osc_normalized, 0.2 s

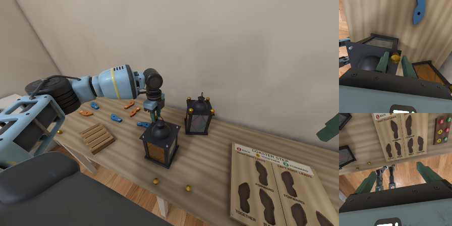R 437 -268 405, 0 0 -100, 0 -100 0, 110. L 547 268 191, -1 0 -100, 100 -7 -1, 36. Base. Head 23 40. Camera 171 33 592, 70 30 -65, 39 -92 0

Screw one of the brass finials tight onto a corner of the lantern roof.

[0.000, 0.000, 0.000, 0.000, 0.000, 0.000, -1.00, 0.001, -0.001, 0.000, 0.019, -0.008, 0.686, 0.35, 0.000, 0.000, 0.000, 0.000, 0.000]
